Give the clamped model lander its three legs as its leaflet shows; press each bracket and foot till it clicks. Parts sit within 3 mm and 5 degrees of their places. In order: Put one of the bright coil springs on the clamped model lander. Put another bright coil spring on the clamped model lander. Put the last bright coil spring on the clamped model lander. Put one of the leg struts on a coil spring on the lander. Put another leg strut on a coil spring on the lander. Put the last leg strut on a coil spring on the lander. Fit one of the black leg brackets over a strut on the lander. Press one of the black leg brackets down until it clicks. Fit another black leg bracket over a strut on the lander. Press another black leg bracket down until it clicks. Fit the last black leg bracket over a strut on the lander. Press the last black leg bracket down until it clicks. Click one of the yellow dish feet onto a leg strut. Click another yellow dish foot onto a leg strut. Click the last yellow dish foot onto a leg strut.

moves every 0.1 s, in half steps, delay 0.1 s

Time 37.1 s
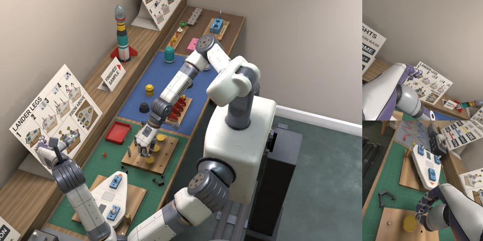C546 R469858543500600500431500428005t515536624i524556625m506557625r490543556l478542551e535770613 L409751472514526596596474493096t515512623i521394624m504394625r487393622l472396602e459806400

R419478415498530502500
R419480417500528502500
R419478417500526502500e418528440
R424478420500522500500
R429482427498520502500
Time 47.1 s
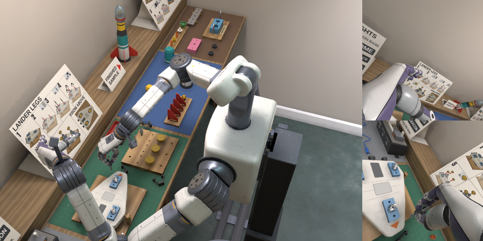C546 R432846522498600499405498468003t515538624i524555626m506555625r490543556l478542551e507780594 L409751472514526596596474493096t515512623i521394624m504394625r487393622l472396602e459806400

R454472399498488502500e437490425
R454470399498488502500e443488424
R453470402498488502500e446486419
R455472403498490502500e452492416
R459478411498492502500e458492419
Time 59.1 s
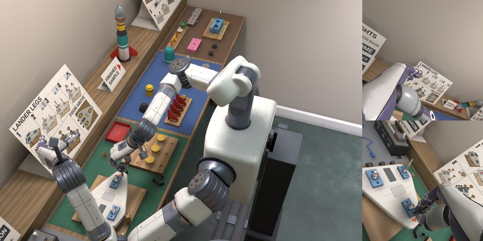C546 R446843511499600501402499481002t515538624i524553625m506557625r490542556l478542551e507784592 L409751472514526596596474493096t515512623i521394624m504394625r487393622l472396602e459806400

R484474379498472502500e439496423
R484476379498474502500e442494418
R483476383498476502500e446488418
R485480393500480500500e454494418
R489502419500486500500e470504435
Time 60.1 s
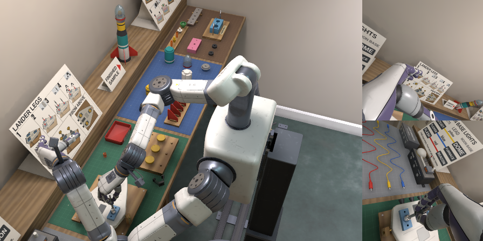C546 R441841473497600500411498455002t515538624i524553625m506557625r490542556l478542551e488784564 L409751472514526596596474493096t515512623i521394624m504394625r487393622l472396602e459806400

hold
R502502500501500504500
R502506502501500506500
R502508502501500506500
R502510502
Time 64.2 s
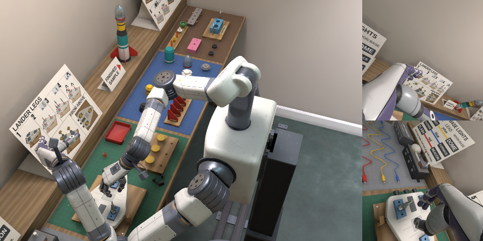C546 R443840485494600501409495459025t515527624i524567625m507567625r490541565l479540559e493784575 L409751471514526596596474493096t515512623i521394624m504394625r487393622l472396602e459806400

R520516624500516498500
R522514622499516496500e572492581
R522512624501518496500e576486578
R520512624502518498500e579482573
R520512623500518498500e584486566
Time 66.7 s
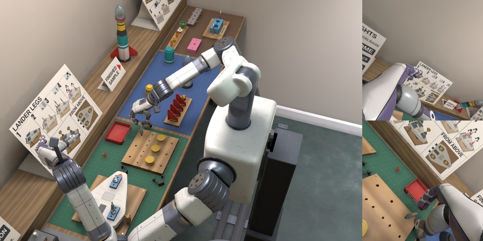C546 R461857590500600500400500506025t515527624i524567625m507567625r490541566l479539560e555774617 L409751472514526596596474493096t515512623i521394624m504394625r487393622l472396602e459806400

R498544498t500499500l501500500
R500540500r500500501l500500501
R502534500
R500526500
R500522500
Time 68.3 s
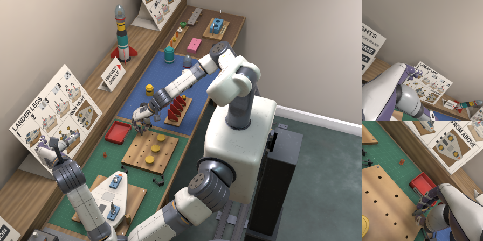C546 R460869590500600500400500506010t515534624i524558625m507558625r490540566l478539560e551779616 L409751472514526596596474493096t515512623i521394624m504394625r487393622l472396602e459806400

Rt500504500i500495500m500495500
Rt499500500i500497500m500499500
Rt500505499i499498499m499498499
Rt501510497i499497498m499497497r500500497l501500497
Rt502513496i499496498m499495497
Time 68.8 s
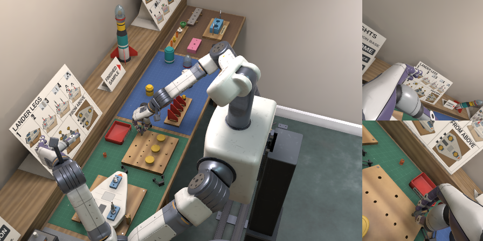C546 R460869590500600500400500506006t515534625i524554626m506555626r490540566l478539560e551779616 L409751472514526596596474493096t515512623i521394624m504394625r487393622l472396602e459806400

R500498500t501511496r500500497
R500492500t501511497i498493498m500494498r500500497l501500498
R500484500l501500498
R500474500r500500497l500500498
R500466500m500495498r500500497l500500498
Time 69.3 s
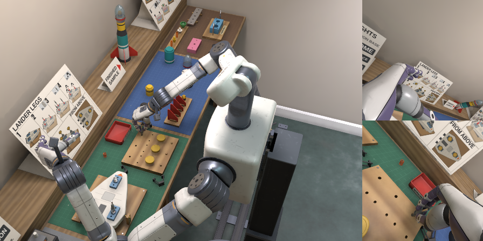C546 R460868590500600500400500506003t515536624i524555626m506553625r491540561l479539556e552779616 L409751472514526596596474493096t515512623i521394624m504394625r487393622l472396602e459806400

R500456500
R500454500t501511496i499493497r499501497l500501498
R500468500
R500486500
Rr500501499l500501499
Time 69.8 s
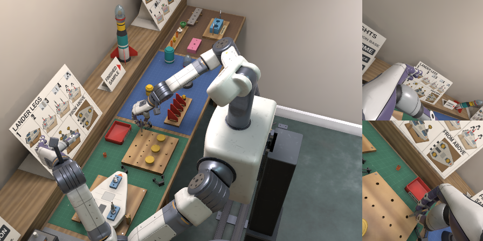C546 R460859590500600500400500506003t515536624i524554626m506553625r490541558l479540553e554775617 L409751472514526596596474493096t515512623i521394624m504394625r487393622l472396602e459806400

hold
hold
R493480479500496500500r500501499l500501499
R486464454500492500500
R477458423500488500500e467492497
R473470403500486500500e451500492
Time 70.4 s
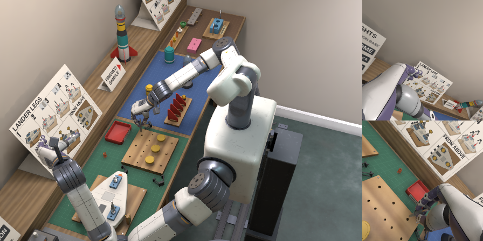C546 R459855587500600500400500504002t515536624i524554625m506553625r490542556l478542551e553774617 L409751472514526596596474493096t515512623i521394624m504394625r487393622l472396602e459806400

R471474392502482502500e440504488
R470476390502480502500e433504484
R470474390502478500500e430506480
R470472390500476500500e427506475
R470474390500476500500e427504473
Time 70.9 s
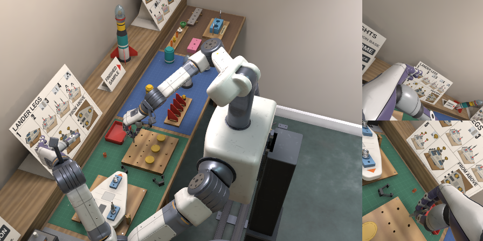C546 R453849563499600501401499489002t515536624i524554625m506553625r490542556l478542551e539775614 L409751472514526596596474493096t515512623i521394624m504394625r487393622l472396602e459806400

R471474392500476502500e426500469
R471472392500476502500e423496463
R471472392500476502500
R471472392500476502500
R471470392500478502500
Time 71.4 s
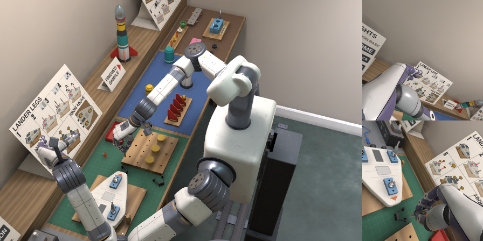C546 R446842537498600502405499470002t515536624i524554625m506553625r490542556l478542551e521775606 L409751472514526596596474493096t515512623i521394624m504394625r487393622l472396602e459806400

R472472396500482502500e425490444
R473478403500486500500e431492443
R481500428500490500500
R488522455500492500500
R496526480
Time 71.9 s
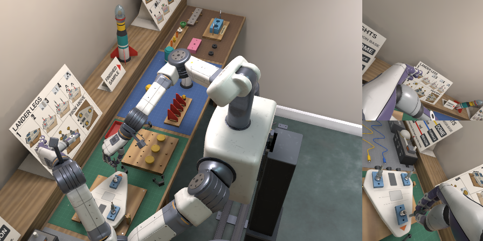C546 R439837513498600502410499457002t515536624i524554625m506553625r490542556l478542551e505774594 L409751472514526596596474493096t515512623i521394624m504394625r487393622l472396602e459806400

hold
hold
hold
hold
R500506500
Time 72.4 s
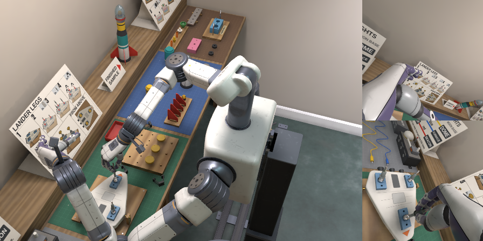C546 R439840511497600502411498455002t515536624i524554625m506553625r490542556l478542551e504776592 L409751472514526596596474493096t515512623i521394624m504394625r487393622l472396602e459806400

R498512500
R498512502
R498510500
R500510500
R500514500
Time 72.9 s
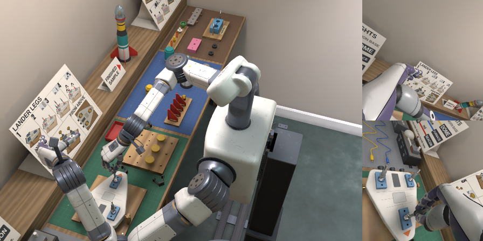C546 R439842511497600502411498455002t515536624i524554625m506553625r490542556l478542551e504777592 L409751472514526596596474493096t515512623i521394624m504394625r487393622l472396602e459806400

R500518500
R500522500
R500522500
R500520500
R500516500
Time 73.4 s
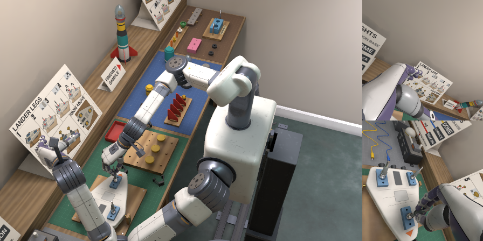C546 R439847511497600502411498455002t515536624i524554625m506553625r490542556l478542551e504780591 L409751472514526596596474493096t515512623i521394624m504394625r487393622l472396602e459806400

R500514500
R500510500
R500510500
R500512500
R500512500
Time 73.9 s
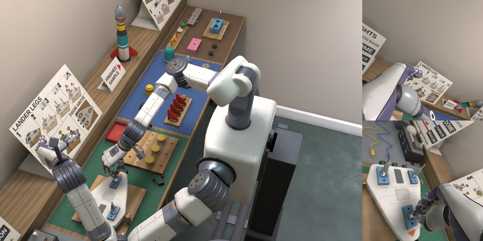C546 R439850511497600502411498455002t515536624i524554625m506553625r490542556l478542551e504782590 L409751472514526596596474493096t515512623i521394624m504394625r487393622l472396602e459806400

R500510500
R500506500
R500504500
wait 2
Rt500505499i499496499m500498499
Rt501500500i500500501m500499500
Rt500498500i500502500m500502500
Rt500496500i500504500m500504500
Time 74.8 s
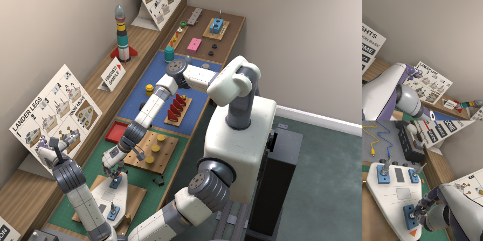C546 R438852511497600502411498455004t515536624i524555626m506554625r490542556l478542551e504784590 L409751472514526596596474493096t515512623i521394624m504394625r487393622l472396602e459806400

Rt500490500i500510499m500514500r500499502l500499501
Rt500490500i500514499m500515500r500497503l501498505
Rt500495500i499509500m500509500r500499506l500499503
Ri499503500m500502500r500499504l501498506
Rr500500503
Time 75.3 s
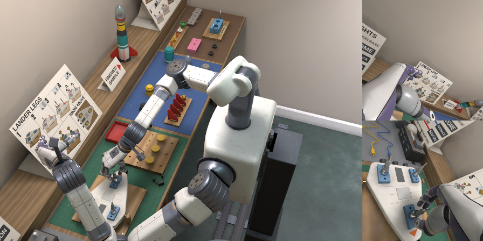C546 R439852511497600502411498455027t515525624i524568625m506568625r490540559l478540554e504784590 L409751472514526596596474493096t515512623i521394624m504394625r487393622l472396602e459806400

Ri500499500r500500502
R500494500r500500502l500500502
R500484500r500500502e497484503
R500472500r500500502
R500462500r500500502
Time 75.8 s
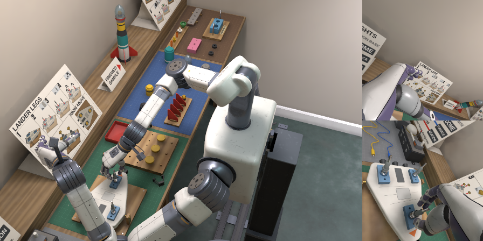C546 R439851511497600502411498455026t515526624i524567625m506567625r490540564l478539559e504783590 L409751472514526596596474493096t515512623i521394624m504394625r487393622l472396602e459806400

R500456500
R500456500
R500464500
hold
hold
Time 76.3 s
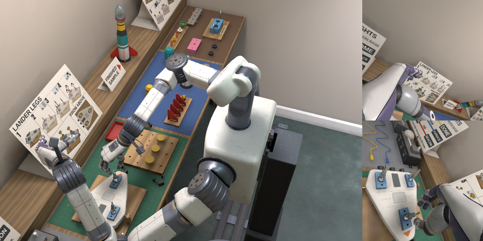C546 R439842511497600502411498455026t515526624i524567625m506567625r490540566l478539559e504777592 L409751472514526596596474493096t515512623i521394624m504394625r487393622l472396602e459806400

hold
hold
Rt500496501i500506502m500496498
Rt499485502i497518502m499484486
Rt500471501i497530501m499479469
Rt500468498i494530497m500482458
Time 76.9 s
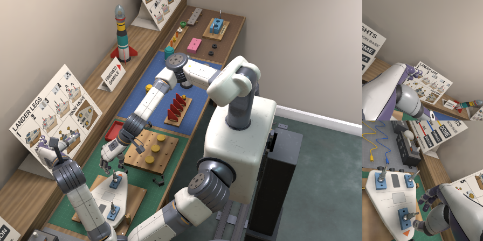C546 R439841511497600502411498455035t515518626i522579628m506556617r490540566l478539559e504777592 L409751472514526596596474493096t515512623i521394624m504394625r487393622l472396602e459806400

Rt500475497i494521496m501492465
Rt500487497i495509497m501497483
Rm500499494
Rm500500497
R501504504500502500500t500506501i499494501
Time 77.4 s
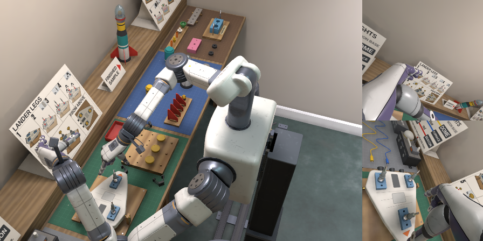C546 R439841511497600502411498455071t515488623i516605624m506543577r490540566l478539559e504777592 L409751472514526596596474493096t515512623i521394624m504394625r487393622l472396602e459806400

R505522525500518500500t500511501i499489501
R512542548500536500500t500514501i500487501
R517554560500552498500t500513500i500488500e532544516
R516552558498558498500t500512500i500488500e526542509
R513548552498560498500t500513500i500488500
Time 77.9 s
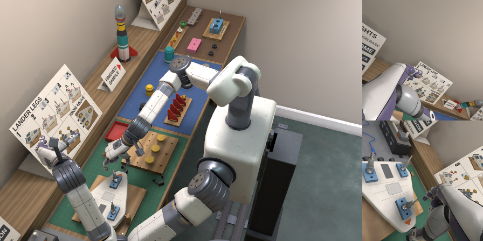C546 R441849520498600502403499478047t515504624i515589625m506543575r490540566l478539559e508782594 L409751472514526596596474493096t515512623i521394624m504394625r487393622l472396602e459806400

R513546550500560500500t500513500i500488500
R513542550500560500500t500511500i500488500
R515544552500560500500t500509500i500488500
R512554548498558498500t500508500i500490500e512540487
R511564541498556498500t500509500i500495500e506544480
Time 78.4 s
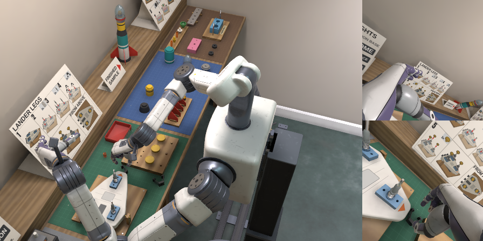C546 R444859532499600501404499527021t515521624i515570625m506543574r490540566l478539559e513793594 L409751472514526596596474493096t515512623i521394624m504394625r487393622l472396602e459806400

R505574523500542500500t500499500e500544473
R502572510502526500500t501504499i501493499m500500499r500500499l500500499
R500550500502512500500t500501500i500498500m500501500r500500501l501500500
Rt500507499i500495499m500500499r500500499
Rt499502500i499502500m500500501r500500501l500500501
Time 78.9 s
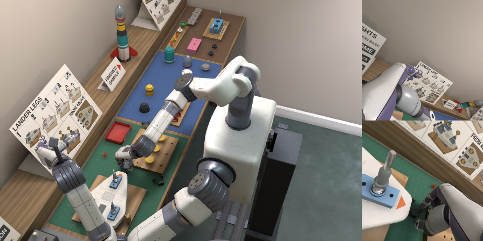C546 R445874536500600500414500551012t515527624i516564625m506544574r490540566l479539559e514802589 L409751472514526596596474493096t515512623i521394624m504394625r487393622l472396602e459806400

Rt500502499i500498499m500499500
Rt500499501i500502501m500500501
R500506500
R500516498
R502526498498500500500
R502528500
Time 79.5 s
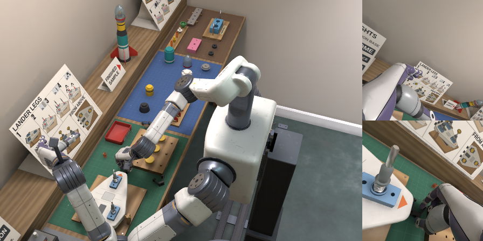C546 R445875536500600500414500550011t515528625i515565626m506543575r490540566l478539560e514803588 L409751472514526596596474493096t515512623i521394624m504394625r487393622l472396602e459806400

R500526502
R500522500
R500518500
hold
hold
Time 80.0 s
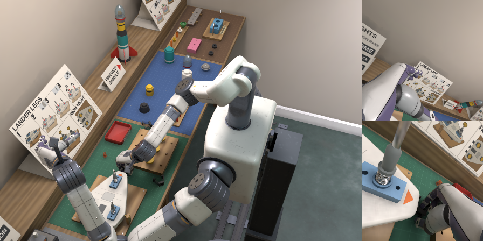C546 R445881536500600499414500551011t515528625i515565626m506543575r490540566l478539560e515806587 L409751472514526596596474493096t515512623i521394624m504394625r487393622l472396602e459806400

hold
Rt500507500i500493500
hold
Rt500507500i500493500
Rt500506500i501493500
Rt500506500i501493500
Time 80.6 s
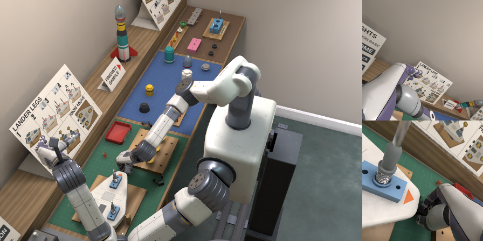C546 R445881536500600499414500551001t515535625i516558626m506543575r490540566l478539560e515806587 L409751472514526596596474493096t515512623i521394624m504394625r487393622l472396602e459806400

Rt500506499i501493499
R500498500t500503499i501496499
R500492500t500507497i501492497m500500499r500500499l501500499
R500484500t501511496i502488496m500500497r500500497l501500497
R500476500t502513495i502487495e495484507
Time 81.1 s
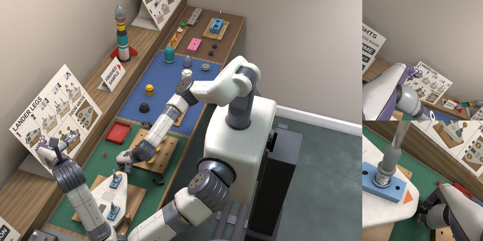C546 R445880536500600499414500551000t515538625i516554626m506543574r490540566l479539559e515806587 L409751472514526596596474493096t515512623i521394624m504394625r487393622l472396602e459806400

R500472500m500500497r500500497
R500470500t502513496m500500497r500500497l501500497
R500470500t502512496m500500497r500500497
R500480500
R500490500m500500497r500500497l500500498
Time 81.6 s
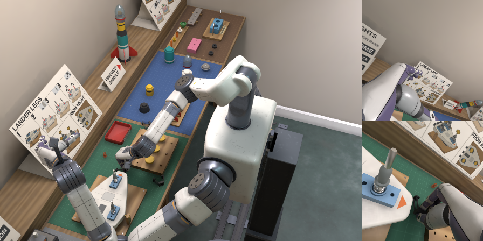C546 R445873536500600499414500551000t515539624i516553626m506543569r491540561l480539555e514803589 L409751472514526596596474493096t515512623i521394624m504394625r487393622l472396602e459806400

hold
hold
R505488513500486500500m500500497r499501498l500501498
R512476526500472500500
R517476541500458500500
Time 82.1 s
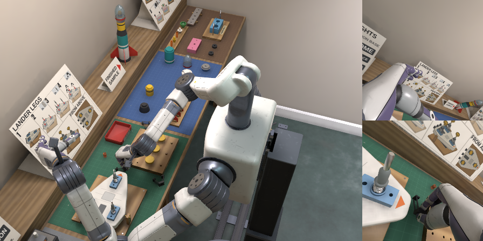C546 R446872537500600500411500546000t515539624i516553626m506544565r490540558l479540552e515802590 L409751471514526596596474493096t515512623i521394624m504394625r487393622l472396602e459806400

R519490543500450500500t503512496i502489496m500501498r500502499l500501499e545454560
R520498545498446500500e549454557
R517498541498446500500e546452552
R517498539498448500500e542454544
R516498537498446500500r500501499l500501500e534452536
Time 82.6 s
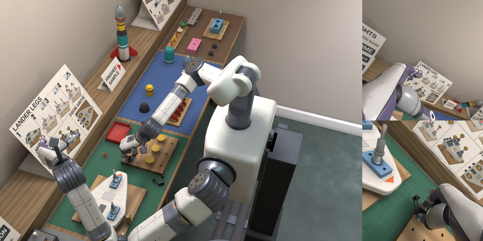C546 R450869547500600499400500507000t515539624i517553626m506545563r490542556l478541551e525791603 L409751472514526596596474493096t515512623i521394624m504394625r487393622l472396602e459806400

R517498539498446500500e527446531
R517498539498446500500e516440525
R517498539498448500500e502432518
R516496536498448500500
R511496530500460500500
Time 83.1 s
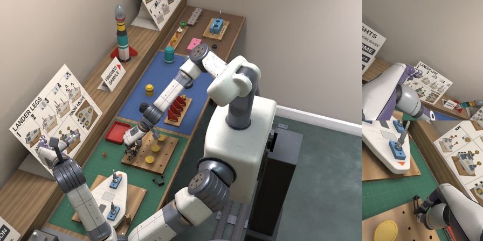C546 R454869556500600498407500464000t515539624i517553626m506545563r490543556l478542551e530778610 L409751472514526596596474493096t515512623i521394624m504394625r487393622l472396602e459806400

R507498523500472500500e477444497
R509502512500480498500e471454490
R507502513500484498500e462448484
R503500516502486500500e482472492
R502502518502486500500e518514508
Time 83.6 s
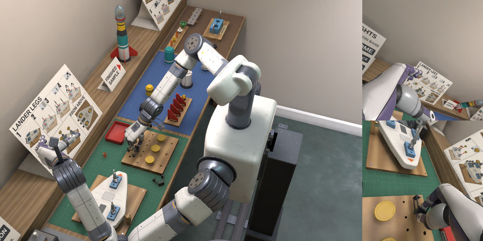C546 R456869560501600498416500445000t515539624i517553626m506545563r490543556l478542551e524764609 L409751472514526596596474493096t515512623i521394624m504394625r487393622l472396602e459806400

R504514511500480500500e543556518
R508538507498476500500e539582510
R505544503498478500500e523570501
R500530502e512546498
R498514498e506518499
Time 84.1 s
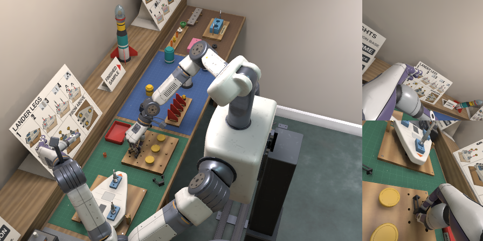C546 R457875563501600498426499433000t515539624i517553626m506545563r490543556l478542551e529775610 L409751472514526596596474493096t515512623i521394624m504394625r487393622l472396602e459806400

Re502506500
R502504500
hold
hold
hold
